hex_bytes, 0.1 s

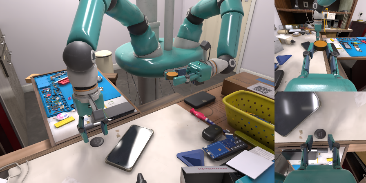R -143 364 422, 0 100 0, -87 0 -50, 47. L 106 262 560, -91 0 -42, -42 0 91, 37. Camera 399, -2 48 88, 100 5 0

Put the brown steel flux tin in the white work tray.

7FF7EF6E880080080075E800800800800800800FFB
